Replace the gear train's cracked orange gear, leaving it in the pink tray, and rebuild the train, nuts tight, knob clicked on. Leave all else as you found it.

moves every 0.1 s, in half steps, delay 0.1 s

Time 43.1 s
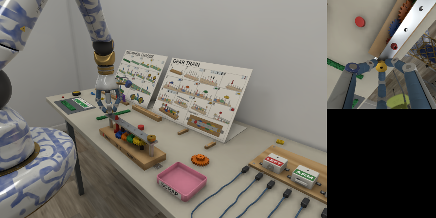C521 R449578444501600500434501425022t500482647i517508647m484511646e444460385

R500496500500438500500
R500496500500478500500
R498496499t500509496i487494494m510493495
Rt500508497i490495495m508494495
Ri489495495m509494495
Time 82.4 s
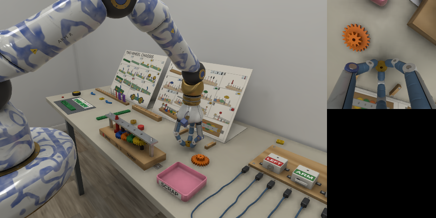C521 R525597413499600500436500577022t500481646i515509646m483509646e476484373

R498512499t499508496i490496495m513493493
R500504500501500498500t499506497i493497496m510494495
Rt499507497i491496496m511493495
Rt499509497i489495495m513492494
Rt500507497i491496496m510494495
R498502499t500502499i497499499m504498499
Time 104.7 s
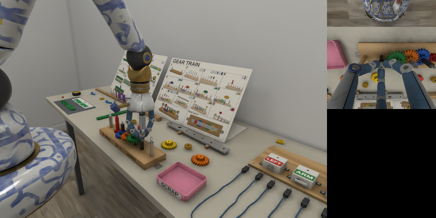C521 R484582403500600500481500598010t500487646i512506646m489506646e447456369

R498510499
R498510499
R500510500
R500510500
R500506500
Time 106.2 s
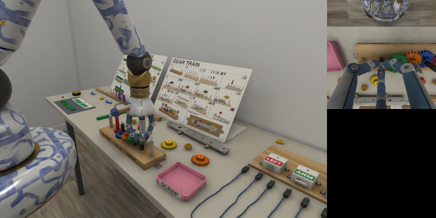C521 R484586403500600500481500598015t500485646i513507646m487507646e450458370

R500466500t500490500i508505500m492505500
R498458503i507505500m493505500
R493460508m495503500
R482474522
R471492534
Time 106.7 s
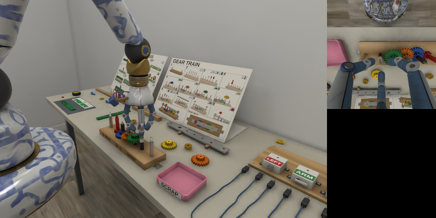C521 R483577404500600500481500598035t500475646i522512646m478512646e444454368

R472516532
R481534524
R490538513
R496532502
R500516500
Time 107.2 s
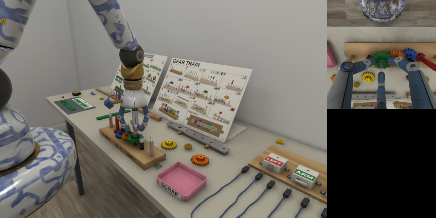C521 R478583411500600500481500598036t500474646i522513646m477513646e445456373

R500504500
R500500500
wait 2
R500504500
R500508500
R500508500
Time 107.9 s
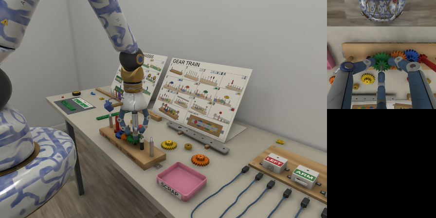C521 R478584411500600500481500598036t500474646i522513646m477513646e447457374

R500508500
hold
R500500500
Ri500501501
hold
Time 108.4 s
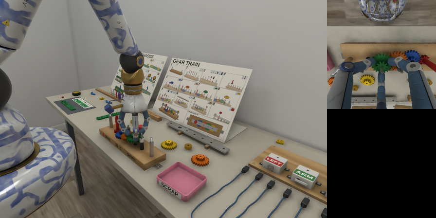C521 R478586411500600500481500598036t500474646i522513646m478513646e448458374

Rm500501501
Rt500499501
hold
Rt500501500i499499500m501500500
Rt500505500i496497500m504497500
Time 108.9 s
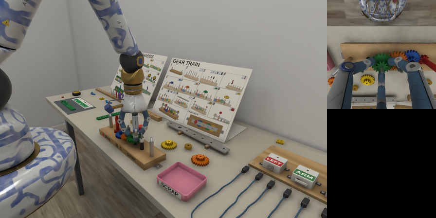C521 R478586411500600500481500598036t500474647i522513647m478513647e447458374

Rt500506500
Rt500505500i496498500m501500500
Rt500501500i499499500m501500500
Rt500503498i495497498m505497498
Rt500507497i491494496m509495496
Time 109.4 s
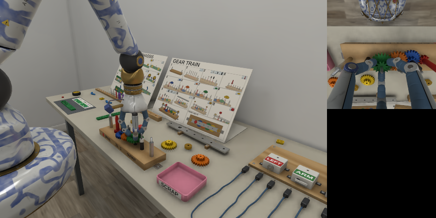C521 R478586411500600500481500598028t500479647i519511647m481511647e447458374

Rt500509496i489493494m510494495
hold
R500486500
R500470500m508496496
R500460500
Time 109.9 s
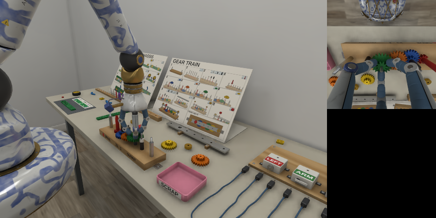C521 R478584411500600500481500598024t500480646i518511646m483509645e447457374

R502458501t500505498i494495497m505499498
R502460501
R502464501i494494497
R508474514
R516484535
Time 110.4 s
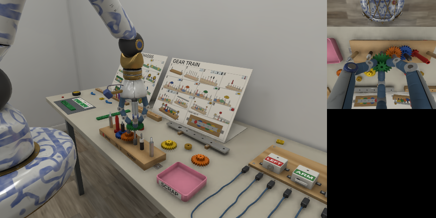C521 R478574411500600500481500598025t500480646i518511646m483510645e440453370

R529494561
R538500581
R539514583i493494497m506497498
R536530577t500506497i491493496m507497497
R527560560t500507497i490493495m508496497
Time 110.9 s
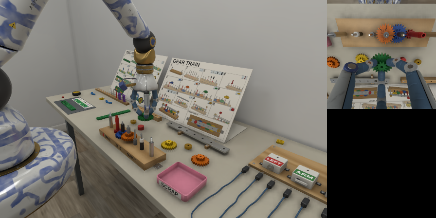C521 R487574430499600499481501598025t500480646i519510646m483510645e448460378

R518586541
R510588522
R505576508
R500554500
R498534499
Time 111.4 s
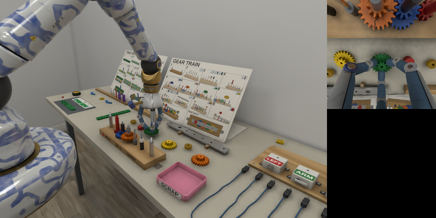C521 R491594438499600499481500598024t500480646i518510646m484509645e459474390

R498516499
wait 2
Rt500504499i494496498m505498498
R500502500t500501500i499499500m501500500
Rt500499500i501500500m499500500
Rt500498500i501501500m499501500
Rt500498500i502501500m498501500
R498498499t500497500i502501500m498502500
R498482499i502501500m497502500
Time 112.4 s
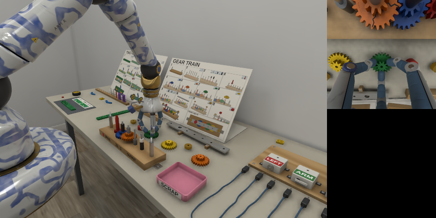C521 R491597438500600500481500598027t500478646i520511646m482510646e460476392

R500462500t500498500
R498440496i501501500m498501500
R495426492t500499501m498501501
R483418481i501501501
R469422470
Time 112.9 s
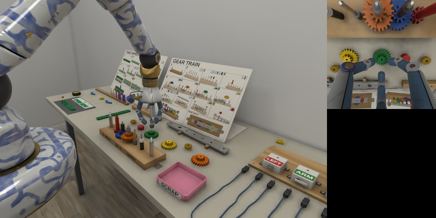C521 R490585437500600500481500598034t500475646i522512646m479512646e456469387

R451446453t500499500
R439474438
R436500435
R441518442
R461528463
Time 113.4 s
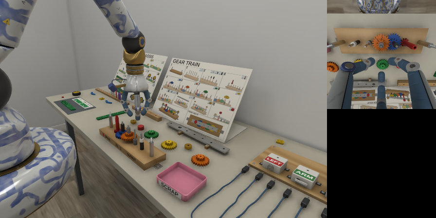C521 R477574424501600500481500598036t500474647i523513647m478513647e442456376

R482530483
R494520494
hold
hold
hold
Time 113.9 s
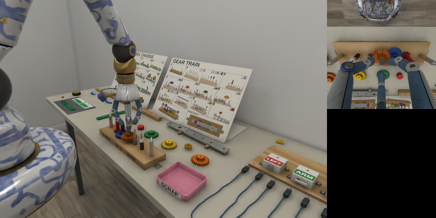C521 R471579419500600500481500598036t500474647i523513647m478513647e441455375

R501514498t500503500i497498500m502499500
R501526498t500503499i497498499m503499499
R500524500t500506498i493496497m507496497
R500518500t500501500i499500500m501500500
Rt500502499i497498499m502498499
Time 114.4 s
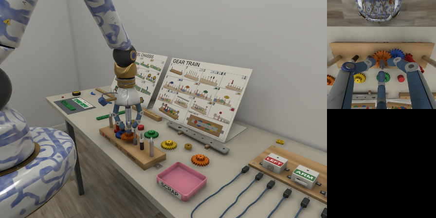C521 R471583418500600500481500598031t500477646i520511646m480512646e444457377

R500502500t500500501i501500501m499501501
Rt500501500i499499500m501499500
Rt500504499i495497498m505497498
Rt500503501i498499501m502499501
Rt500507501i494497501m505497501
Rt500500501i499500500m500500501
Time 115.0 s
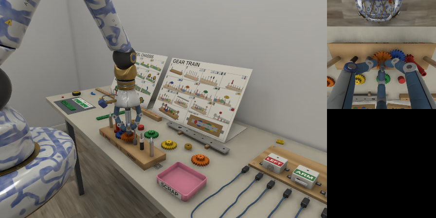C521 R471585418500600500481500598020t500482646i515508645m485509645e444457378

Rt500505498i493496497m507496497
Rt500504500i497498501m503498501
Ri498499501m502499501
Rt500499500i500500499m500500499
Rt500502497i495497496m505497496
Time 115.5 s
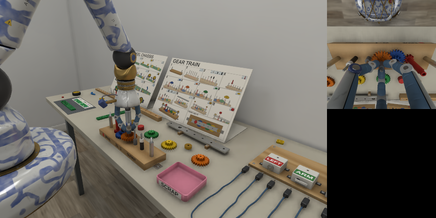C521 R471585418500600500481500598012t500487647i512507647m488507647e444457378

Rt500506496i491495494m509495494
hold
R500498500
R500486500
R500472500
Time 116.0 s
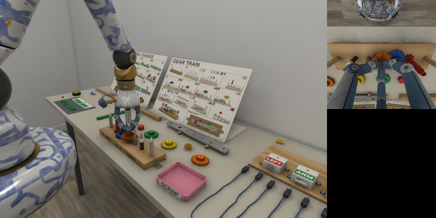C521 R471584418500600500481500598009t500487645i511506645m489506645e444457378

R500464500
R500462500
R502462501
R504464498
R515472490
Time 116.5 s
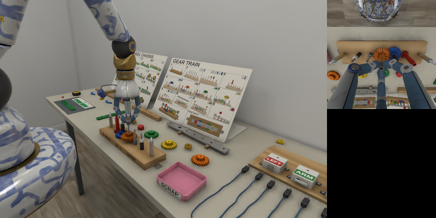C521 R471575418500600500481500598009t500487645i511506645m489506645e439454373

R528484484
R537496480
R538506479
R528516484
R514522492
